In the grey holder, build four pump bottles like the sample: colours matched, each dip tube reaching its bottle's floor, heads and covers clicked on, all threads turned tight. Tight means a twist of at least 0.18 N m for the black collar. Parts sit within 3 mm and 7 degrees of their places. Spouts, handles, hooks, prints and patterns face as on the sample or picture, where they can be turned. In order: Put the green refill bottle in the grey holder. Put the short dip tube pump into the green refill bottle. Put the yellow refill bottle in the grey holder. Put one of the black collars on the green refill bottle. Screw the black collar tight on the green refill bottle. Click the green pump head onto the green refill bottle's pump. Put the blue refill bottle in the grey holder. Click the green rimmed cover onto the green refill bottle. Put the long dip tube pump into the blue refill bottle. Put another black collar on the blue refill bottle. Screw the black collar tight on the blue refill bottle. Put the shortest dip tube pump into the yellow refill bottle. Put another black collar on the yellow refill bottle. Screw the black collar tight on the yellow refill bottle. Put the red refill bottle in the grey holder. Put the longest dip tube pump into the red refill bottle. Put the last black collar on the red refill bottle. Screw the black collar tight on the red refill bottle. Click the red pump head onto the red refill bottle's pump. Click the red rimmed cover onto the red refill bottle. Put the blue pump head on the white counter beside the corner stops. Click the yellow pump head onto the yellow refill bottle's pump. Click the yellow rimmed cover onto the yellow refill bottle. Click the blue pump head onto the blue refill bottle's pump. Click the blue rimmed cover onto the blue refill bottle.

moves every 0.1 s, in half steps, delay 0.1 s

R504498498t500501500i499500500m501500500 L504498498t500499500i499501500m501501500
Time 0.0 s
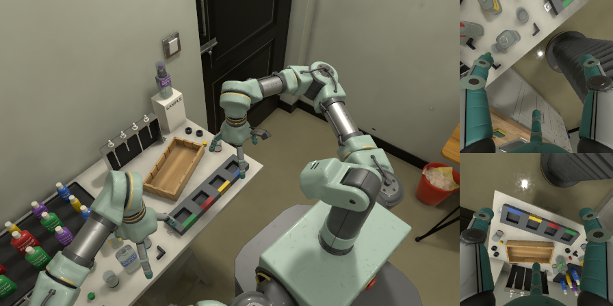C550 R501704422500600500426500433142t500418647i571541647m429541647e563658452 L444700345500600500574500568142t500582647i571459647m429459647e418660283

Rt500509500i492496500m508496500 L500492506t500491500i492505500m508505500
Rt500512500i490494500m510494500 L495482515t500488500i490506500m510506500
Rt500511500i491494500m509494500 L486480534t500489500i490505500m510506500
Rt500508499i491495499m509495499 L477486555t500492500i491505500m509505500
Rt500506500i491495500m509495500 L468500574t500494500i490505500m510505500
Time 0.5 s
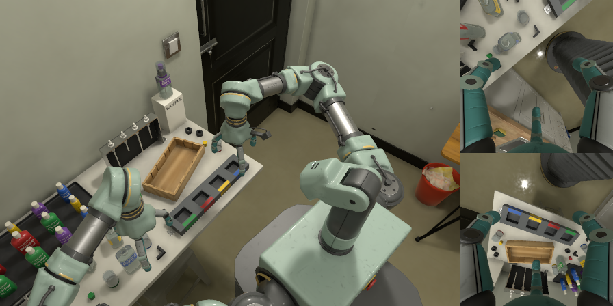C550 R501704421500600500426500433128t500428647i562536647m438536647e563658452 L443698347500600500574500568128t500572647i562464647m438464647e418659285

Rt500505500i491495500m509495500 L463510583t500495500i490506500m510505500
Rt500506500i490494500m510494500 L460518586t500495500i491506500m510505500
Rt500507500i490494500m510494500 L460524586t500493500i490506500m510506500
Rt500508500i490494500m510494500 L462528585t500492500i490506500m510506500
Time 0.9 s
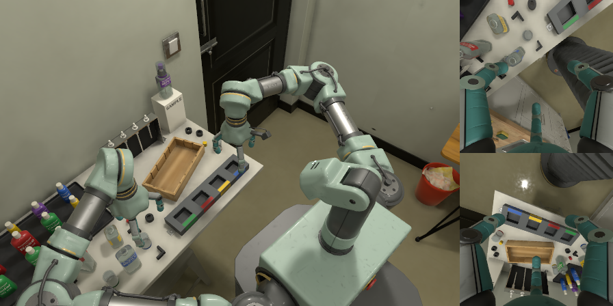C550 R501704422500600500426500433104t500437647i550529647m450529647e563658452 L436699361501600500574500568103t500563647i550471647m450471647e418658296

Rt500508500i490494500m510494500 L463530583t500492500i490506500m510506500
Rt500508500i490494500m510494500 L463532583t500492500i490506500m510506500
Rt500508500i490494500m510494500 L463532583t500492500i489506500m510506500
Rt500508500i489494500m511494500 L462536581t500491500i489506500m510506500
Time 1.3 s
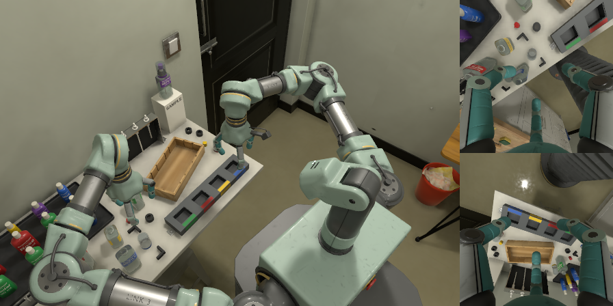C550 R501704421500600500426500433079t500447647i539522647m461522647e563658452 L428705376501600500574500568079t500554647i539478647m462478647e419659308

R502498499t500511500i491495500m509495500 L462538581t500489500i490505500m509506500
Rt500512500i495497500m505497500 L464542580t500488500i495503500m505503500
Rt500512500i497498500m503498500 L465544577t500488500i497502500m504502500
Rt500502499i498499499m502499499 L464546575t500497499i498502499m502501499
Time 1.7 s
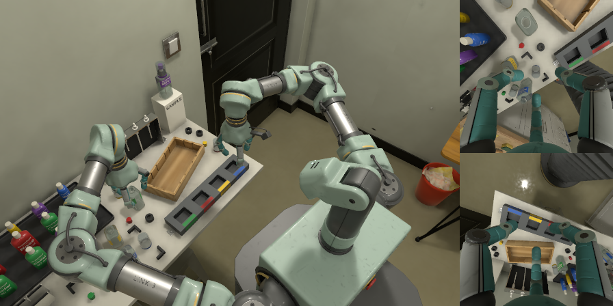C550 R501704422500600500426500433055t500459647i528516647m472516647e563658452 L421712391501600499574500568054t500541647i527484647m472484647e422662321

Rt500510497i485491494m515491494 L465548573t500489497i485509494m516509494e534534588
Rt500505500i499500500m501500500 L469550567t500495500i499500500m501500500e537538584
Rt500503501 L476552557t500490498i489506496m510506496
Rt500500501i502501501m498501501 L482548540t500500501i507496502m493496502
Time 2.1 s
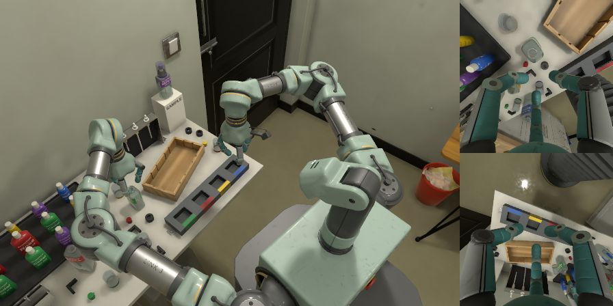C550 R501704422500600500426500433035t500469645i520511644m480511644e563658452 L415721405501600499574500568033t500530645i519489644m481489644e427667335

Ri504502501m496502501 L488542524i506497502m494497502
Rt500501500 L496528510
L499514503
hold
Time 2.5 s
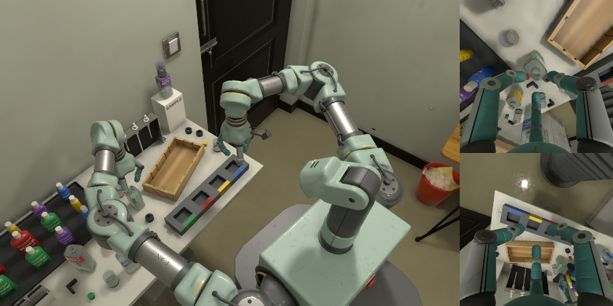C550 R501704422500600500426500433042t500469646i524514646m476514646e563658452 L412729411501600500574500568040t500530646i524487646m476486646e431672342

hold
hold
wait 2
R503496497 L505496496
L507494495
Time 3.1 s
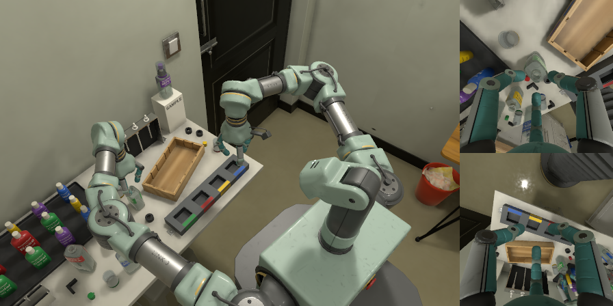C550 R501704422500600500426500433045t500469646i526515647m474515647e563658452 L412730411500600500574500568044t500530646i526485647m474485647e431672342

hold
R503496497
hold
hold
hold
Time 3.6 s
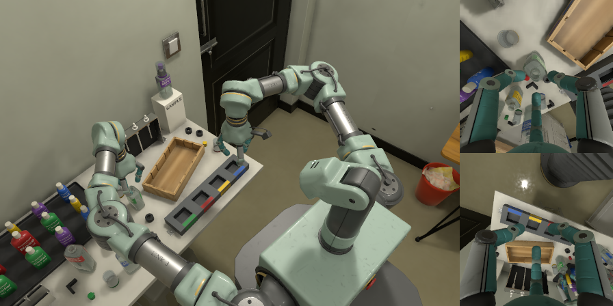C550 R501704421500600500426500433045t500469646i526515647m474515647e563658452 L412729411500600500574500568044t500530646i526485647m474485647e431672342

L501516497t500496500i495503500m505503500
L501532497501500502500
L501542497t500496501i495503500m505503500
L501534497t500496501i495503500m505503500
L503520497t500495500i495503500m505503500
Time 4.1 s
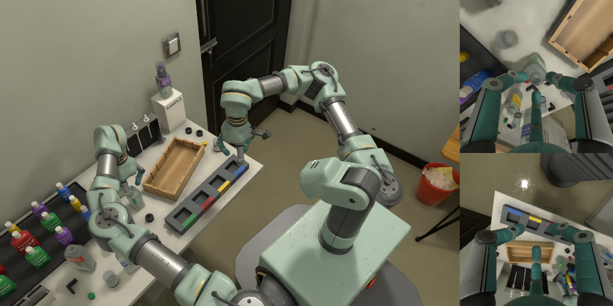C550 R501704421500600500426500433045t500469646i526515647m474515647e563658452 L412734411500600500574500568035t500526647i522488647m478488647e430675342

Lt500494500i495503500m505503500
L504498498t500494500i495503500m505503500
Lt500494500i495503500m505503500
Lt500494500i494503500m505503500
